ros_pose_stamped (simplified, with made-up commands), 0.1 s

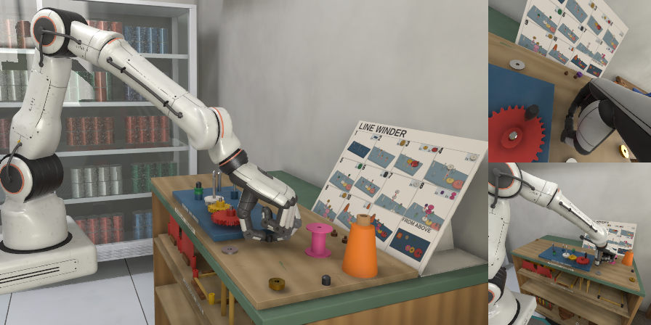R 470 -444 20, 0 1 -100, 82 -57 -1, 1, tips 24 51 153, 26 84 155, 9 62 94, -14 58 84, -30 57 77. Base. Camera -91 -1173 389, 55 81 -20, 83 -56 2
pose: {position: {x: 0.4700, y: -0.4440, z: 0.0203}, orientation: {x: -0.886, y: -0.464, z: 0.000, w: 0.003}}
gripper: {position: 0.0008}
thumb: {thumb_x: 0.0245, thumb_y: 0.0509, thumb_z: 0.1530}
index: {index_x: 0.0255, index_y: 0.0838, index_z: 0.1551}
middle: {middle_x: 0.0094, middle_y: 0.0620, middle_z: 0.0943}
ring: {ring_x: -0.0137, ring_y: 0.0577, ring_z: 0.0843}
little: {little_x: -0.0301, little_y: 0.0572, little_z: 0.0766}
base: {forward: 0.0000, left: 0.0000, turn_left: 0.000}

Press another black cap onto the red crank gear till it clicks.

pose: {position: {x: 0.4676, y: -0.4339, z: 0.0454}, orientation: {x: -0.904, y: -0.428, z: 0.000, w: 0.004}}
gripper: {position: 0.0000}
thumb: {thumb_x: 0.0246, thumb_y: 0.0547, thumb_z: 0.1520}
index: {index_x: 0.0266, index_y: 0.0799, index_z: 0.1540}
middle: {middle_x: 0.0094, middle_y: 0.0620, middle_z: 0.0903}
ring: {ring_x: -0.0137, ring_y: 0.0587, ring_z: 0.0803}
little: {little_x: -0.0301, little_y: 0.0582, little_z: 0.0736}
base: {forward: -0.0001, left: 0.0001, turn_left: 0.000}
